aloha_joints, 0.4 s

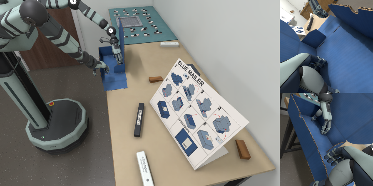R joints 123 23 10 111 -12 8 -44, 491 -156 842, -9 14 -99, 87 49 -1, 60, tips 13 3 104, 18 76 105, 3 76 105, -10 76 102. L joints 94 6 26 53 -12 -33 -73, 604 44 794, 1 0 -100, -27 96 0, 81, tips 12 8 104, 17 -86 105, 4 -86 105, -11 -87 102. Torso joints 720. Base. Camera 598 -1027 1511, 12 69 -71, 99 -16 1
[1.640, 0.098, 0.449, 0.929, -0.216, -0.575, -1.268, 1.00, 0.012, 0.008, 0.104, 0.017, -0.086, 0.105, 0.004, -0.086, 0.105, -0.011, -0.087, 0.102, 2.141, 0.406, 0.166, 1.932, -0.202, 0.146, -0.775, 0.74, 0.013, 0.003, 0.104, 0.018, 0.076, 0.105, 0.003, 0.076, 0.105, -0.010, 0.076, 0.102, 0.720, 0.000, 0.000, 0.000]

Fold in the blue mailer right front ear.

[1.584, 0.083, 0.450, 0.860, -0.216, -0.594, -1.271, 1.00, 0.012, 0.008, 0.104, 0.017, -0.085, 0.105, 0.004, -0.087, 0.106, -0.011, -0.087, 0.102, 2.018, 0.361, 0.203, 1.789, -0.224, 0.107, -0.776, 0.75, 0.013, 0.003, 0.104, 0.018, 0.076, 0.105, 0.003, 0.076, 0.105, -0.010, 0.076, 0.102, 0.719, 0.000, 0.000, 0.000]
